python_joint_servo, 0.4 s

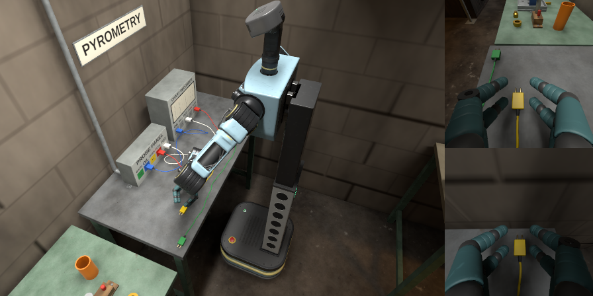R joints 39 70 -95 110 22 -96 -115, 284 -489 916, 0 -79 -61, -100 0 0, 33, tips 19 -24 131, 19 24 131, -19 25 131, -19 -25 131. L joints 37 52 -92 110 23 -113 -109, 291 366 914, 1 79 -61, 100 -1 1, 32, tips 19 24 131, 19 -24 131, -19 -25 131, -19 25 131. Torso joints 868. Base. Camera -180 979 1988, 29 -65 -70, -92 -40 -1
right.servo_j([0.681, 1.228, -1.656, 1.916, 0.378, -1.677, -2.005])
right.gripper.move(0.033)
right.move_thumb(0.019, -0.024, 0.131)
right.move_index(0.019, 0.024, 0.131)
right.move_middle(-0.019, 0.025, 0.131)
right.move_ring(-0.019, -0.025, 0.131)
left.servo_j([0.642, 0.909, -1.601, 1.922, 0.406, -1.978, -1.899])
left.gripper.move(0.032)
left.move_thumb(0.019, 0.024, 0.131)
left.move_index(0.019, -0.024, 0.131)
left.move_middle(-0.019, -0.025, 0.131)
left.move_ring(-0.019, 0.025, 0.131)
torso.move(0.868)
base.move(0.000, 0.000, 0.000)

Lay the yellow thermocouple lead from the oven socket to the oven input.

right.servo_j([0.670, 1.211, -1.659, 1.885, 0.374, -1.653, -1.999])
right.gripper.move(0.032)
left.servo_j([0.636, 0.893, -1.611, 1.896, 0.396, -1.959, -1.905])
